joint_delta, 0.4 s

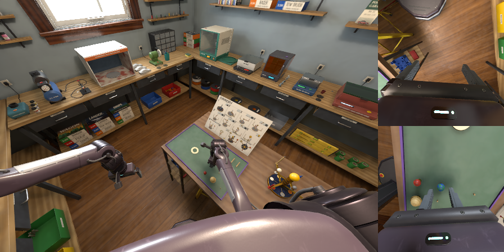R joints 2 -1 6 81 10 -83 118, 450 -268 69, -1 0 -100, 72 -69 -1, 39. L joints 76 42 -113 87 -57 -9 135, 458 234 139, 0 0 -100, 0 100 0, 110. Torso joints 925. Base. Camera 132 -19 854, 64 -17 -75, -26 -97 0

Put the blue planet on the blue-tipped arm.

R511493512438497558493500 L500500500500500500500500 B500500500
